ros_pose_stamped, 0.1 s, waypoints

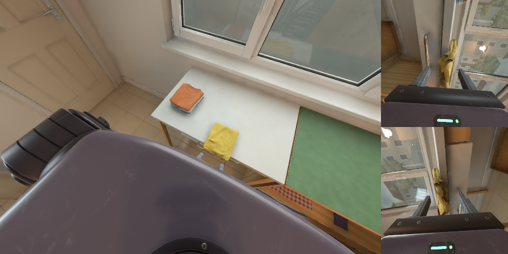R 308 -49 -1, 97 20 -10, -11 1 -99, 70. L 309 78 0, 97 -22 -10, 10 0 99, 70. Base. Camera 107 32 762, 41 23 -88, 49 -87 0
right_pose: {position: {x: 0.3078, y: -0.0494, z: -0.0006}, orientation: {x: -0.569, y: 0.478, z: -0.415, w: 0.525}}
right_gripper: {position: 0.0702}
left_pose: {position: {x: 0.3086, y: 0.0784, z: -0.0005}, orientation: {x: 0.575, y: 0.469, z: 0.412, w: 0.529}}
left_gripper: {position: 0.0698}
base: {forward: 0.0000, left: 0.0000, turn_left: 0.000}

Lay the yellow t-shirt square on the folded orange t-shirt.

right_pose: {position: {x: 0.3157, y: -0.0505, z: -0.0027}, orientation: {x: -0.560, y: 0.464, z: -0.429, w: 0.536}}
left_pose: {position: {x: 0.3167, y: 0.0783, z: -0.0033}, orientation: {x: 0.565, y: 0.459, z: 0.425, w: 0.538}}
base: {forward: 0.0001, left: 0.0000, turn_left: 0.000}
